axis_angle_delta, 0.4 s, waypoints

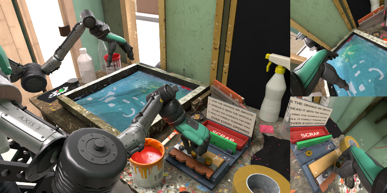R 523 -352 76, -1 1 -100, 60 -80 -2, 7, tips 16 30 124, 15 61 125, 7 44 67, -10 40 59, -21 40 54. L 555 125 234, 0 0 -100, -100 0 0, 96, tips 15 12 123, 21 -106 124, 4 -106 125, -13 -107 122, -28 -104 102. Base. Camera 118 -705 597, 48 72 -51, 81 -58 -7

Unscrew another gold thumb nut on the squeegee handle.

right position: -0.2 0.0 0.0; rotation: 0.01 -0.01 1.00 49.6; gripper: 0.0; thumb: 0.0 1.3 -0.3; index: 0.2 -1.3 -0.4; middle: 0.0 0.0 -0.3; ring: 0.0 0.1 -0.3; little: 0.0 0.1 -0.2
left position: 0.0 0.0 0.0
base: 0.0 0.0 0.0
